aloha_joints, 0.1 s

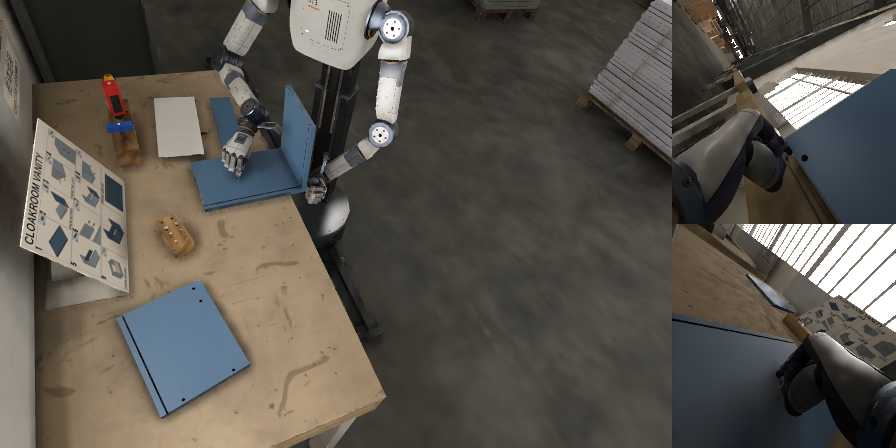R joints 18 25 -53 102 -19 -52 60, 546 -56 876, 40 8 -91, 90 16 40, 0, tips 21 44 80, 17 49 125, 6 44 75, -10 41 66, -23 39 60. L joints 17 17 -89 53 -86 -102 -127, 446 144 841, 83 -43 36, -38 -90 -21, 0, tips 21 -44 80, 17 -46 124, 6 -44 75, -10 -40 66, -22 -39 60. Torso joints 809. Base. Camera 1385 538 1888, -63 -16 -76, -43 89 16
[0.300, 0.298, -1.550, 0.924, -1.498, -1.774, -2.214, 0.00, 0.021, -0.044, 0.080, 0.017, -0.046, 0.124, 0.006, -0.044, 0.075, -0.010, -0.040, 0.066, -0.022, -0.039, 0.060, 0.313, 0.434, -0.928, 1.779, -0.340, -0.902, 1.046, 0.00, 0.021, 0.044, 0.080, 0.017, 0.049, 0.125, 0.006, 0.044, 0.075, -0.010, 0.041, 0.066, -0.023, 0.039, 0.060, 0.809, 0.000, 0.000, 0.000]

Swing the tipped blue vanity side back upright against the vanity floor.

[0.308, 0.307, -1.548, 0.948, -1.503, -1.776, -2.224, 0.00, 0.021, -0.044, 0.080, 0.017, -0.048, 0.124, 0.006, -0.043, 0.075, -0.010, -0.040, 0.066, -0.022, -0.039, 0.059, 0.315, 0.423, -0.936, 1.723, -0.333, -0.886, 1.048, 0.00, 0.022, 0.045, 0.081, 0.016, 0.056, 0.126, 0.006, 0.043, 0.075, -0.010, 0.040, 0.067, -0.023, 0.039, 0.060, 0.809, 0.000, 0.000, 0.000]
